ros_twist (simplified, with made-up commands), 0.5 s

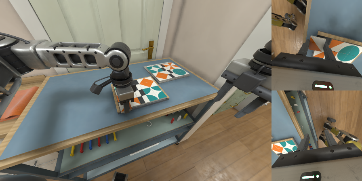R 339 -230 153, 0 0 -100, -87 -49 0, 52. L 355 103 63, 0 0 -100, 86 51 0, 47. Base. Head 10 42. Camera 122 15 367, 73 13 -67, 17 -98 0

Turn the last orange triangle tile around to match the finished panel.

right_twist: {linear: {x: 0.000, y: 0.000, z: 0.000}, angular: {x: 0.00, y: 0.00, z: 0.00}}
right_gripper: {position: 0.052}
left_twist: {linear: {x: -0.001, y: -0.006, z: -0.033}, angular: {x: 0.00, y: 0.02, z: -0.02}}
left_gripper: {position: 0.042}
cmd_vel: {linear: {x: 0.000, y: 0.000}, angular: {z: 0.000}}
head: {pan: 0.00, tilt: 0.00}
